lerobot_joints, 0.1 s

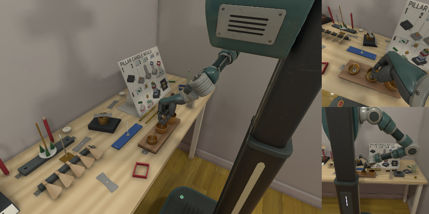R joints 5 55 -79 121 -35 -49 116, 262 -62 65, 6 41 -91, 100 -4 5, 0, tips 15 40 124, 17 52 125, 7 43 70, -10 41 62, -21 39 56. Torso joints 784. Base. Camera 0 478 530, 38 -75 -55, -87 -48 5
{"j1.pos": 4.7, "j2.pos": 54.6, "j3.pos": -79.4, "j4.pos": 120.9, "j5.pos": -35.1, "j6.pos": -48.7, "j7.pos": 115.7, "grip.pos": 0, "thumb_x.pos": 15.1, "thumb_y.pos": 39.9, "thumb_z.pos": 124.0, "index_x.pos": 16.5, "index_y.pos": 52.1, "index_z.pos": 125.3, "middle_x.pos": 6.6, "middle_y.pos": 43.2, "middle_z.pos": 69.8, "ring_x.pos": -9.6, "ring_y.pos": 40.7, "ring_z.pos": 62.1, "little_x.pos": -21.3, "little_y.pos": 39.5, "little_z.pos": 56.3, "t1.pos": 784.4, "forward.pos": 0.0, "left.pos": 0.0, "turn_left.pos": 0.0}

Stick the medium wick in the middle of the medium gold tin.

{"j1.pos": 4.5, "j2.pos": 54.3, "j3.pos": -79.3, "j4.pos": 120.2, "j5.pos": -35.5, "j6.pos": -48.4, "j7.pos": 116.0, "grip.pos": 0, "thumb_x.pos": 15.3, "thumb_y.pos": 43.1, "thumb_z.pos": 122.9, "index_x.pos": 16.6, "index_y.pos": 48.5, "index_z.pos": 124.1, "middle_x.pos": 6.6, "middle_y.pos": 43.2, "middle_z.pos": 70.5, "ring_x.pos": -9.7, "ring_y.pos": 40.4, "ring_z.pos": 62.3, "little_x.pos": -21.1, "little_y.pos": 39.4, "little_z.pos": 56.9, "t1.pos": 784.3, "forward.pos": 0.0, "left.pos": 0.0, "turn_left.pos": 0.0}
